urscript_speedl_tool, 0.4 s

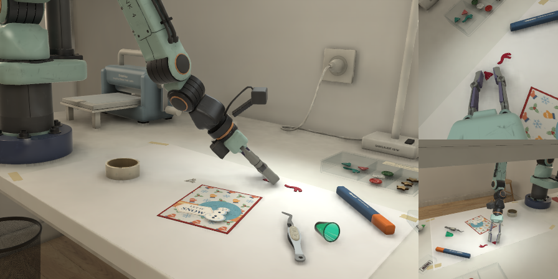R 110 233 679, 71 69 15, 21 0 -98, 23. Camera 250, 1 25 97, 100 -4 0

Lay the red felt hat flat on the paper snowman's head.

speedl(in_tool([-0.012, 0.000, 0.012, 0.00, 0.00, 0.00]), a=5)
rq_move(209)
